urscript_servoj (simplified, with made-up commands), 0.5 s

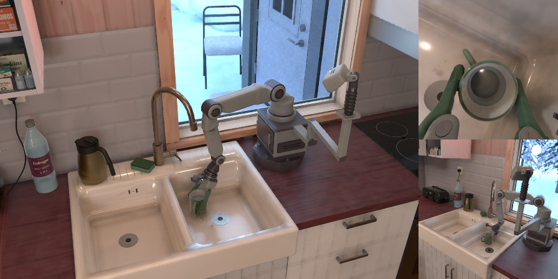R joints -11 86 106 1 -42 0, 420 82 62, 49 9 -87, 18 -98 0, 90. Camera 798 1517 1303, -25 -81 -53, -95 30 -2
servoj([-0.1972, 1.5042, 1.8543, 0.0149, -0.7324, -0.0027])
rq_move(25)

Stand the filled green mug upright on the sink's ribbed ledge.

servoj([-0.2013, 1.1928, 2.1865, 0.0039, -0.7605, 0.0040])
rq_move(82)
